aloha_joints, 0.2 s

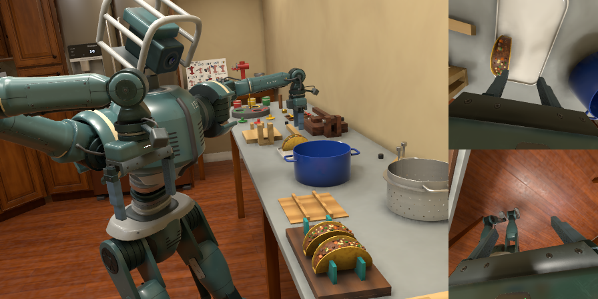R joints -8 120 29 124 -55 89 -137, 320 -302 258, 0 -1 -100, 0 -100 1, 110. L joints 90 125 -84 82 -90 96 0, 90 712 129, 1 -1 -100, 69 -72 2, 60. Torso joints 410. Base. Camera 860 -709 543, -61 73 -29, 78 62 -10
[1.567, 2.190, -1.469, 1.424, -1.566, 1.668, 0.000, 0.54, -0.135, 2.092, 0.501, 2.164, -0.968, 1.548, -2.388, 1.00, 0.410, 0.000, 0.000, 0.000]

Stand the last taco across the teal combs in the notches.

[1.557, 2.170, -1.499, 1.254, -1.572, 1.628, -0.151, 0.54, -0.135, 2.092, 0.501, 2.163, -0.969, 1.548, -2.389, 1.00, 0.410, 0.000, 0.000, 0.000]
